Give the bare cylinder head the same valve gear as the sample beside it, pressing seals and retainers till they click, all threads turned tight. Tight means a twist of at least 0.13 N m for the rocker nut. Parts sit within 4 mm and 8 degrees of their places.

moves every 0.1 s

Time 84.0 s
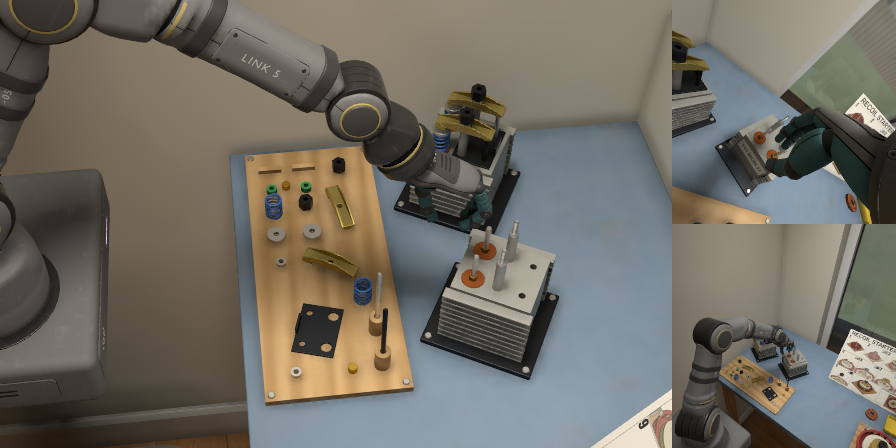C550 R531723443501600505600499491024t513521604i520558605m505557605e437636435

R483517519499478500500
R480518522500478500500
R477520526499478500500
R473522530499479501500
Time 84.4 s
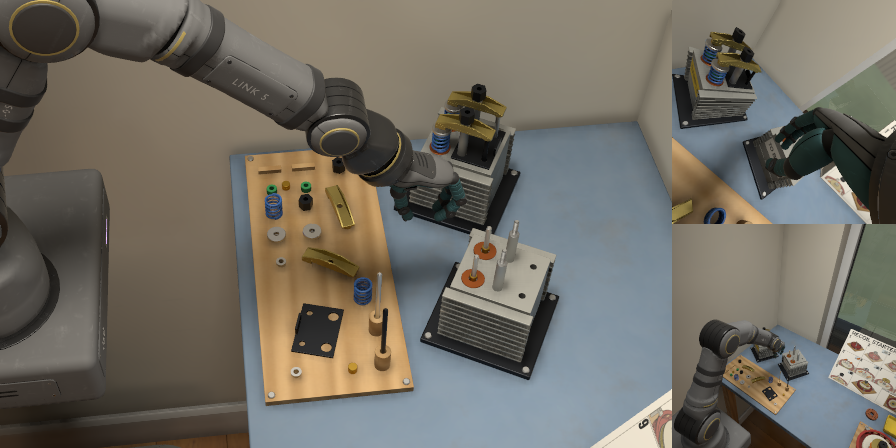C550 R524730451500600504598499518024t513521604i520558605m505557605e438635428

R468524536499480500500
R465525540500481500500
R462525542500483500500
R462524542499486500500
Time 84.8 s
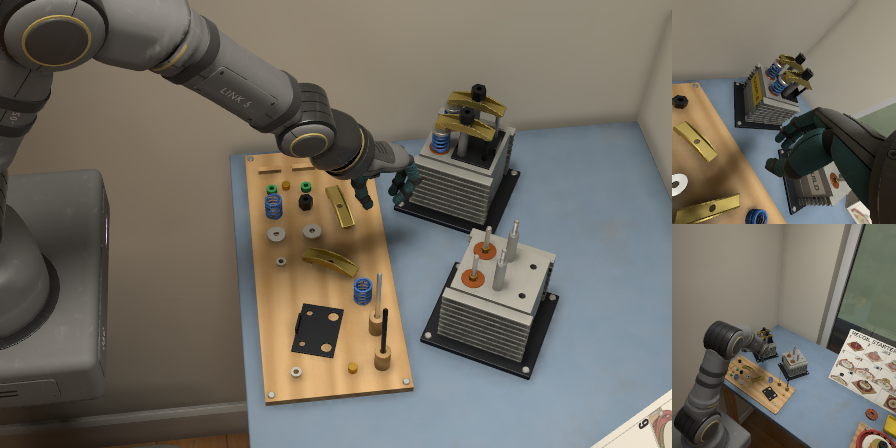C550 R512738464500600502591499541024t513521604i520558605m505557605e439636427

R462522542499490500500
R463520542499492500500
R466518538
R469516534500497500500
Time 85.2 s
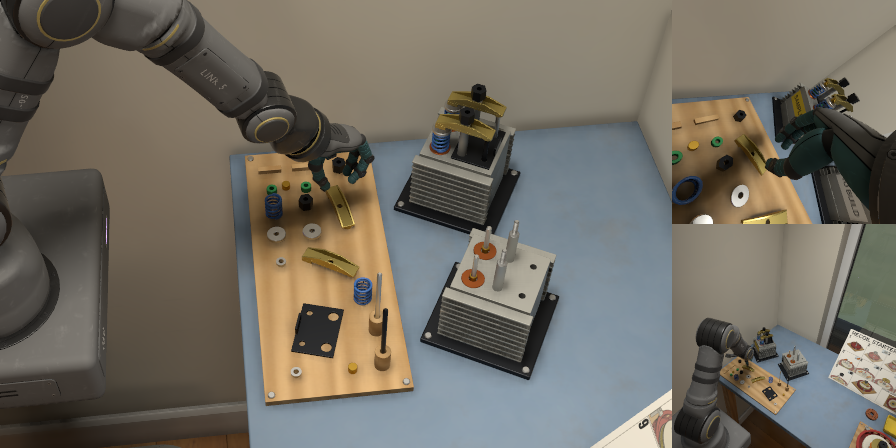C550 R499746480500600501586500551024t513521604i520558605m505557605e438637437

R474514528500498500500
R479512523
R486511515
R492510509
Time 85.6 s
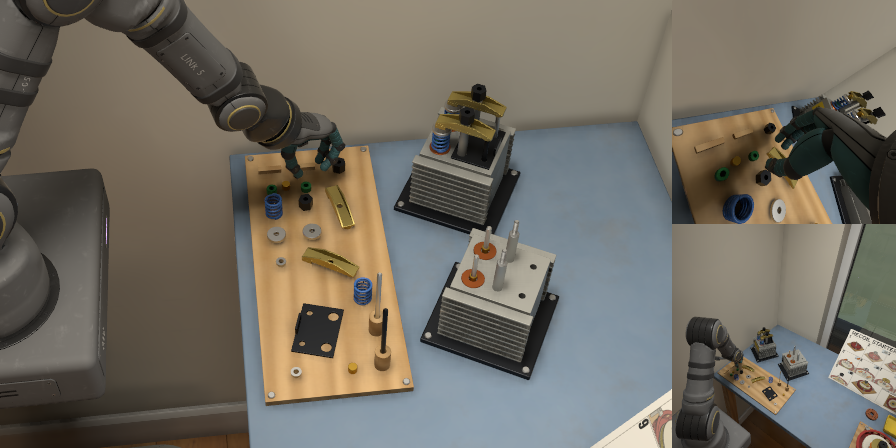C550 R491751489500600500585500553024t513521604i520558605m505557605e435639445

R496507503
R499504501
hold
hold
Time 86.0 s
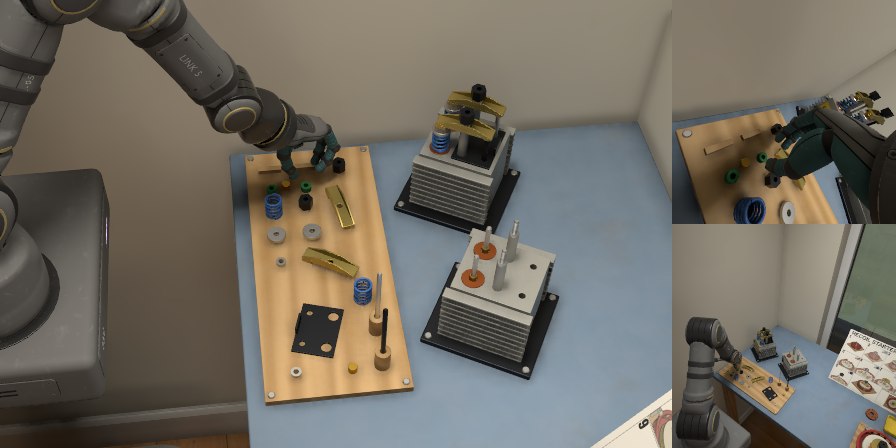C550 R490753490500600500585500553024t513521604i520558605m505557605e436640447

hold
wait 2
R500505500
R499511500
R499516500
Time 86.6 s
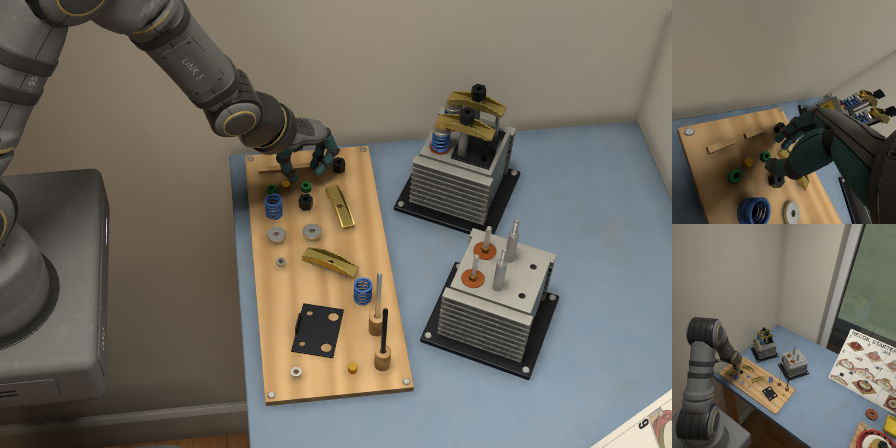C550 R489755490500600500585500553024t513521604i520558605m505557605e437641448

R500515499500500499500
R500514499
R500512499
R500509500
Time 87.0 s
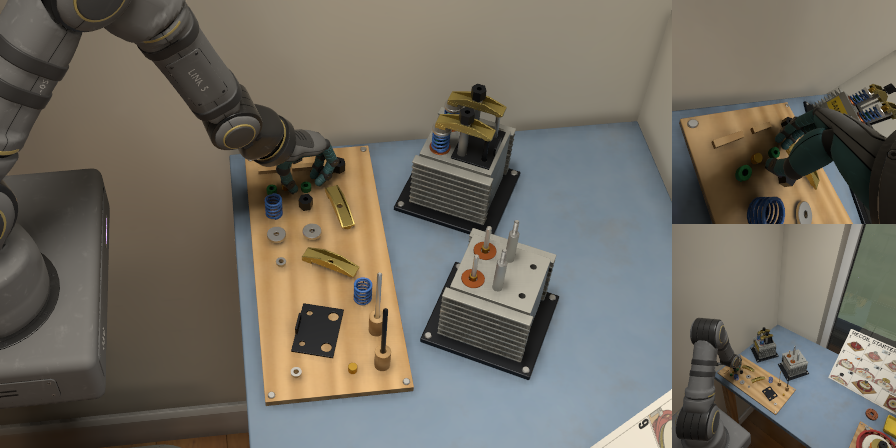C550 R489761490500600500585500553024t513521604i520558605m505557605e440644450

R501506499
R501503499
R500502499
hold
Rt499500500
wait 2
R500500499
R500499499
hold
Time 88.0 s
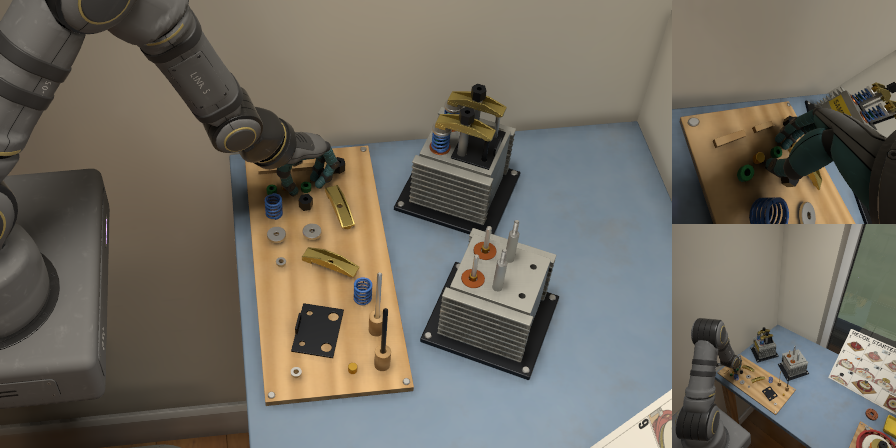C550 R489761490500600500585500553024t513521604i520558605m505557605e441645450

hold
Rt500503500i500498500m500497500
Rt500505500i500496500m500495500
hold
Rt500504500i500496500m500495500
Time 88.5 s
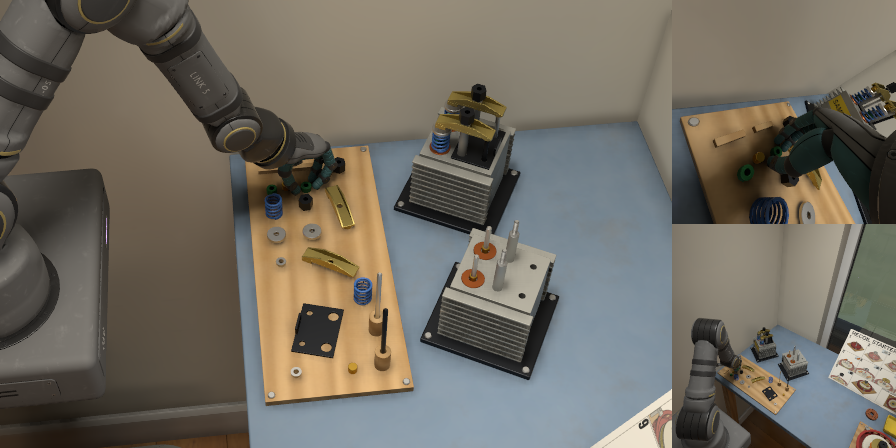C550 R489761490500600500585500553016t513525604i520554605m505553605e441645450

Rt500504500i500496500m500495500
Rt500504500i500496500m500495500
Rt500504500i500496500m500495500
Rt500501500i500496500m500495500
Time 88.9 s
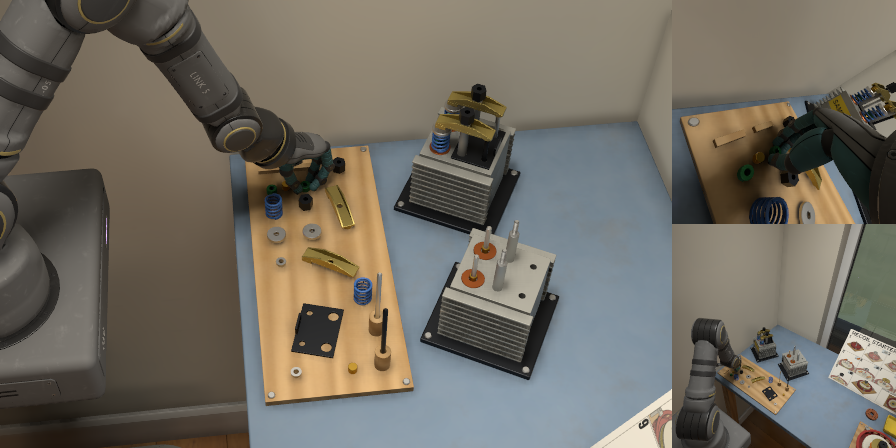C550 R489761490500600500585499553009t513528605i520550605m505548606e441645450

Rt500502499i501500500m500499499
Rt500506498i500499499m500498498
Rt501510497i499498499m500497498
hold
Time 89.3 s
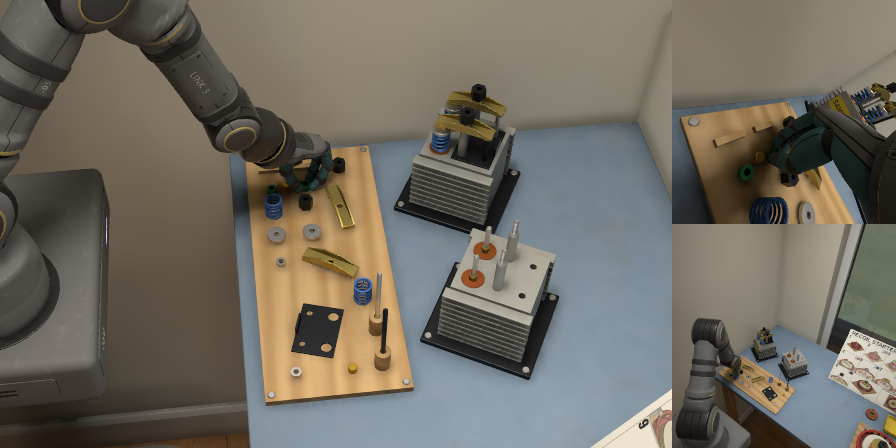C550 R489761490500600500585500553007t513530604i520550605m506548605e441645450

Ri499497499
Rt500507498
hold
hold
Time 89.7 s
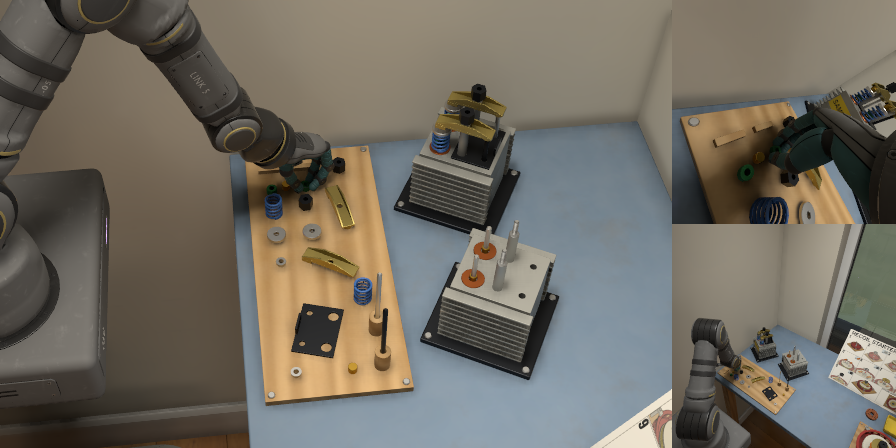C550 R489761490500600500585500553007t513530604i520550605m506548605e441645450

R501495499
R501489498
R504482496
R509479492
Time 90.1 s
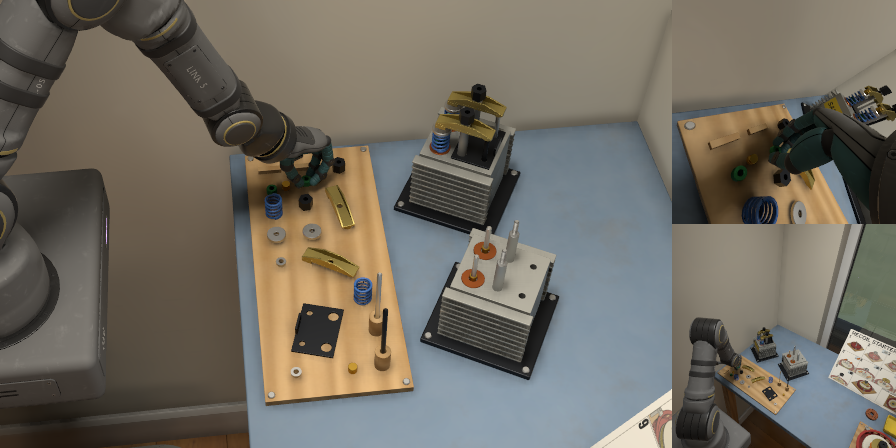C550 R490757489500600500585499553007t513530604i520550605m506548605e439643449

R518478486500499500500
R525479479
R532478474
R536476470500499501500
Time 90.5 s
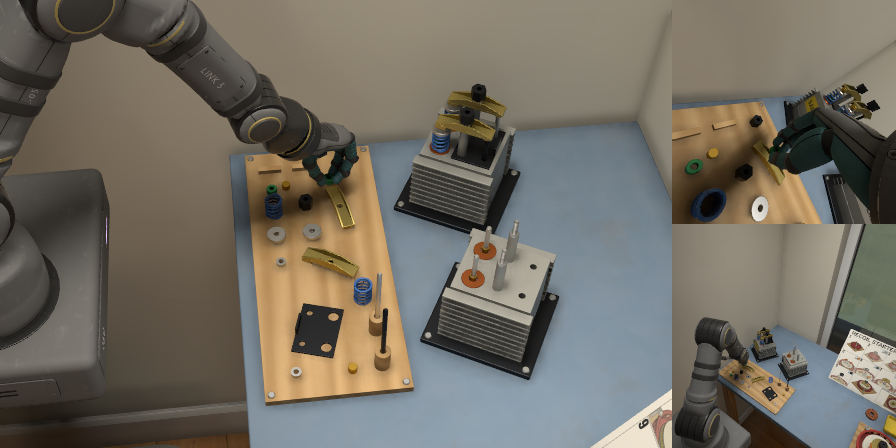C550 R499750482500600500585500553007t513530604i520550605m506548605e440640441

R540473467500498501500
R543472464500498500500
R545471463500498500500
R545471463
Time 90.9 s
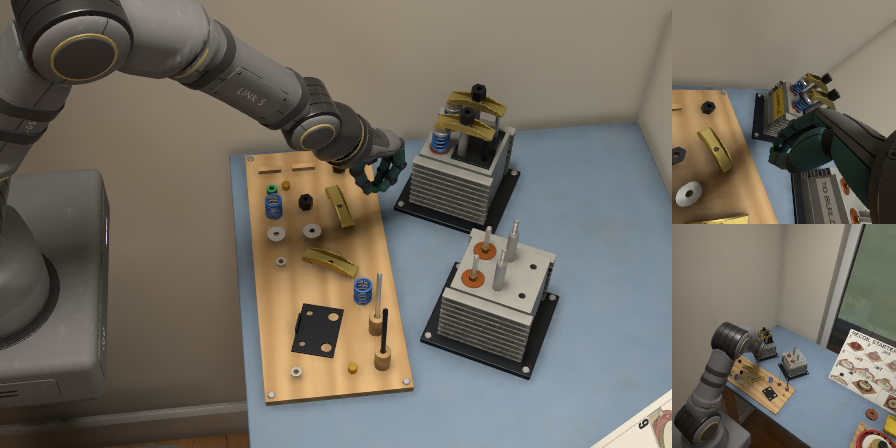C550 R514740470500600500583500556007t513530604i520550605m506548605e444639426

R545471463500498500500
R544471463e509509471
R544472463501498500500e510511476
R542473465501498500500e511513481
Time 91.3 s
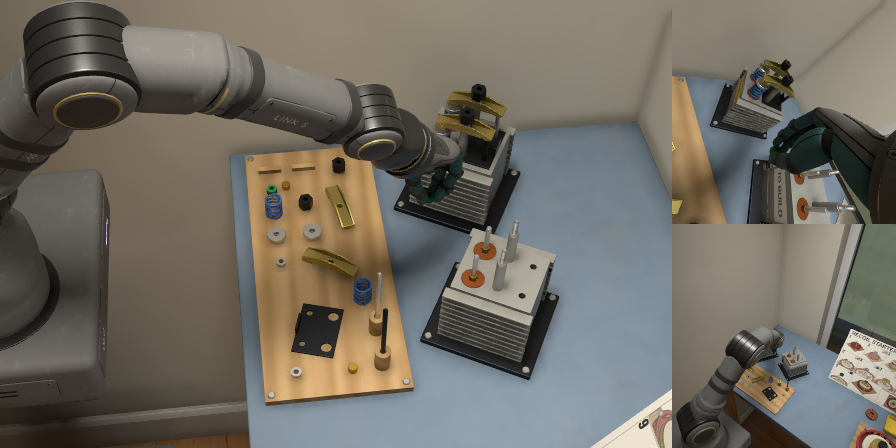C550 R529729456500600500582500557007t513530604i520550605m506548605e447642415

R539475468e512514484
R535478471500499499500
R529486476
R523494481500499500500
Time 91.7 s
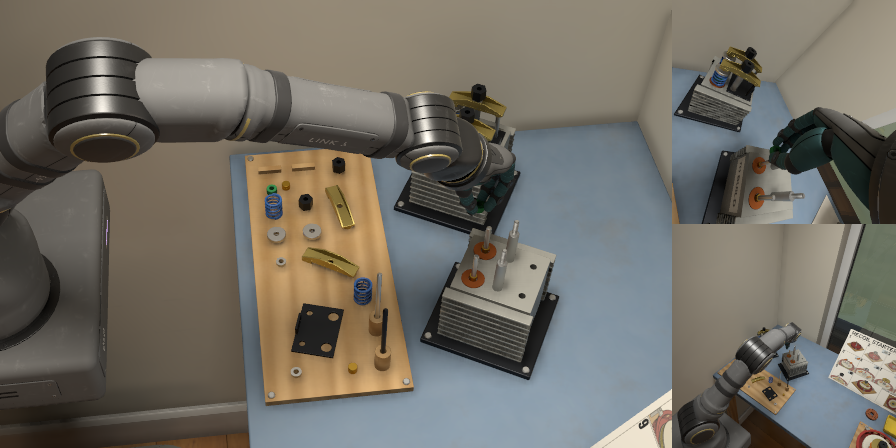C550 R542722446500600500581500559007t513530604i520550605m506548605e451647409

R514503488500499500500
R507508494
R502508498
R501505500
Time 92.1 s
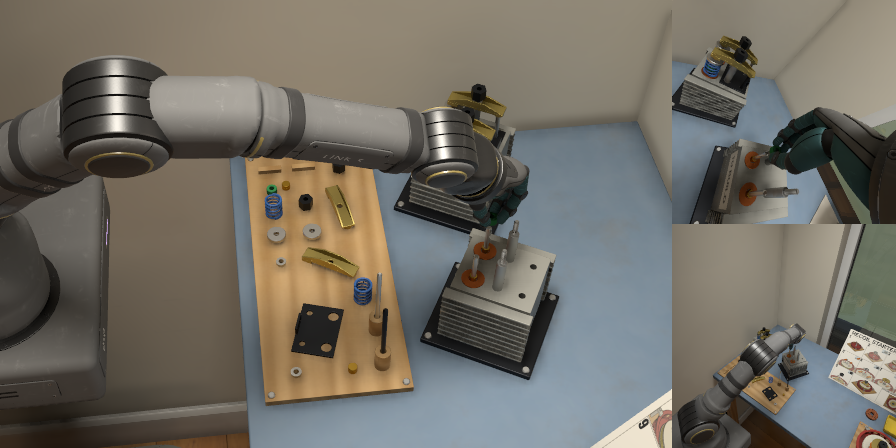C550 R544725444500600500581500559007t513530604i520550605m506548605e454650408

R500502500
hold
hold
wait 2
R500504501
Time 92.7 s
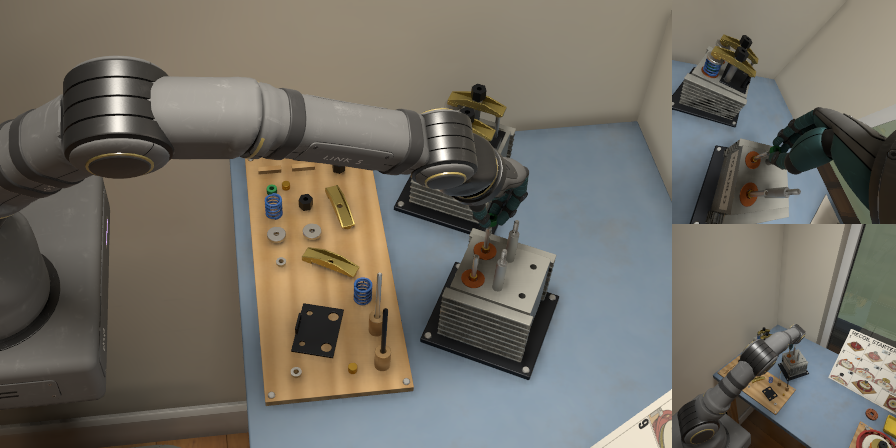C550 R544725444500600500581500559007t513530604i520550605m506548605e454650408

R499507501
R499509501
R499507500
R500508500t499506498m499495498
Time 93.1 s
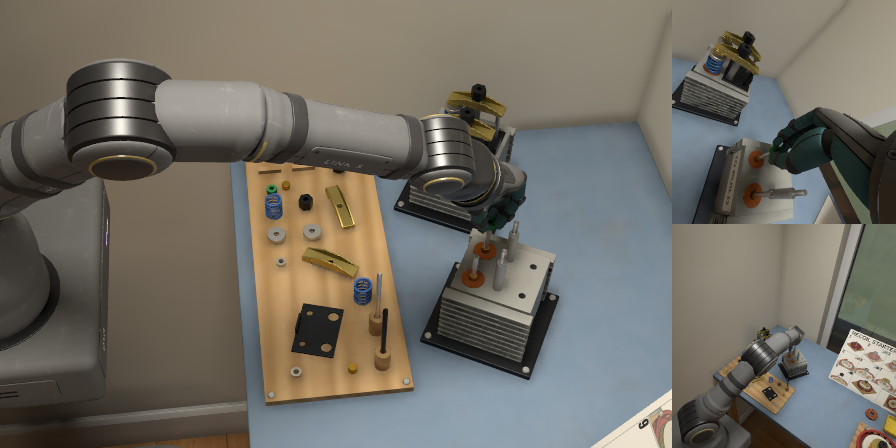C550 R544728445500600500581500559007t513530604i520550605m506548605e454651408

R500509500
R500512500
R500514500
R500514499
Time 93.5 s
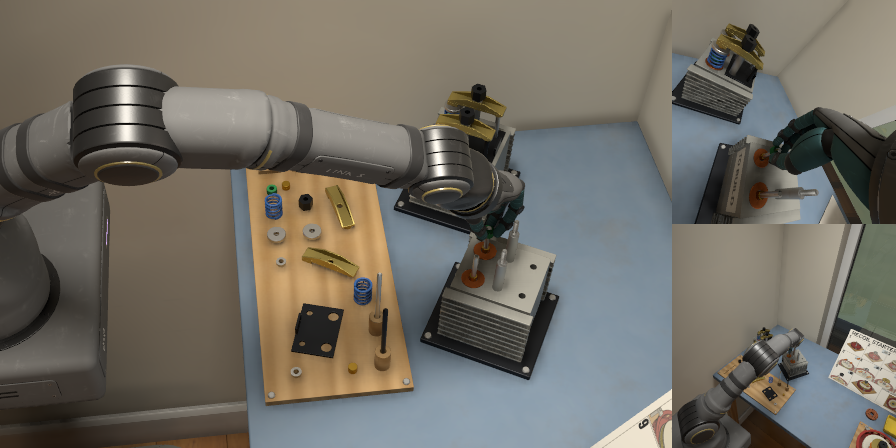C550 R544732445500600500581500559007t513529604i520550605m505547605e456653408

R500513499
R500511499
R500508500
hold
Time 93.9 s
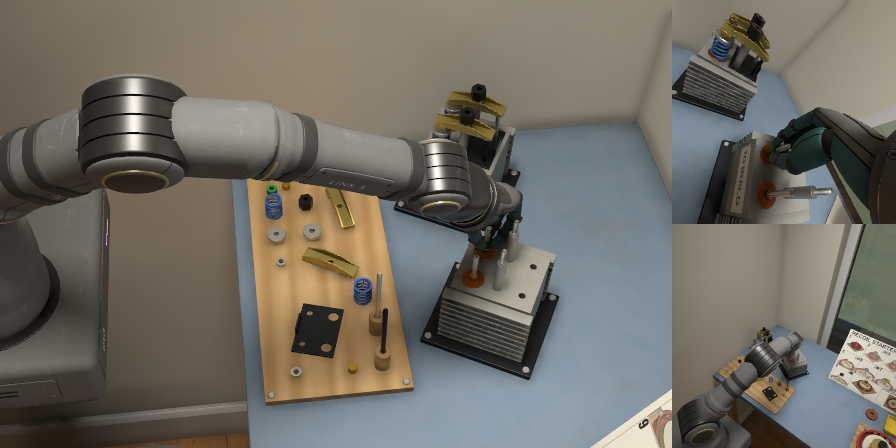C550 R544736445500600500581500559007t513529604i520550605m505547605e457655407

hold
hold
Rt500505499m500497499
Rt500502500i500499500m500499500
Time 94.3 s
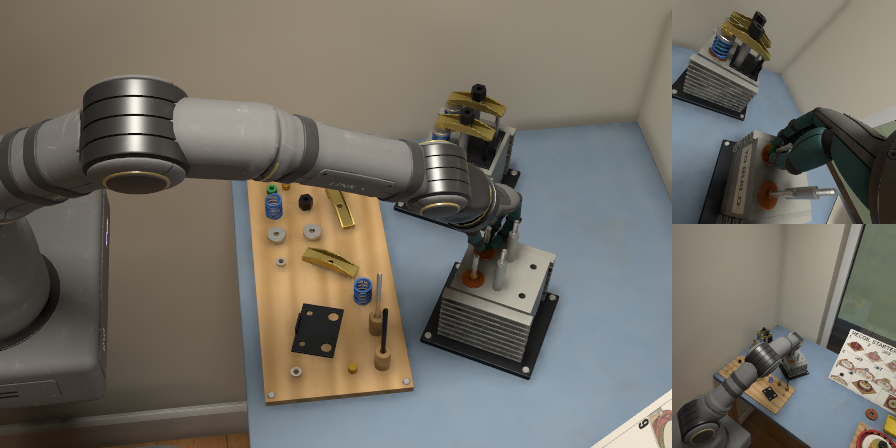C550 R544736445500600500581500559007t513529604i520550605m505547605e457655407

Rt500499500i500501500m500501500
Rt500499500i500502500m500501500
Rt500498500i500502500m500502500
Ri500502500m500502500
